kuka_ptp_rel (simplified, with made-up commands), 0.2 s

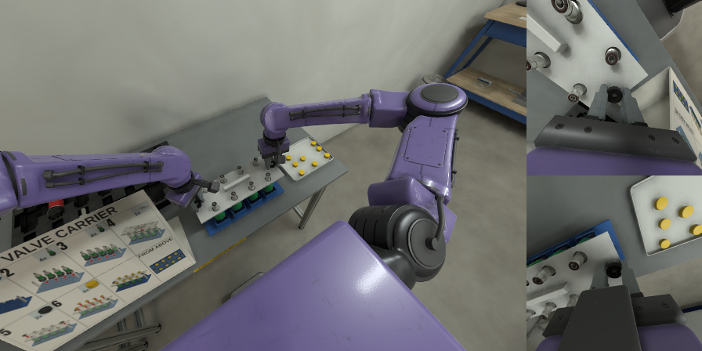R joints 116 68 53 117 -61 -89 84, 443 -294 126, 0 0 -100, -20 -98 0, 27. L joints 129 0 42 100 -31 -55 116, 441 1 126, 1 0 -100, -59 80 0, 26. Torso joints 825. Base. Head -33 56. Camera 110 -39 668, 47 -30 -83, -54 -84 0

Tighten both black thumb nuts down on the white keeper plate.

R: PTP_REL {A1 1.43, A2 -0.53, A3 -1.62, A4 0.04, A5 0.19, A6 0.72, A7 16.91}
R: GRIP(0.1)
L: PTP_REL {A1 -4.01, A2 3.49, A3 4.15, A4 -0.30, A5 -5.09, A6 -5.03, A7 -19.67}
L: GRIP(0.0)
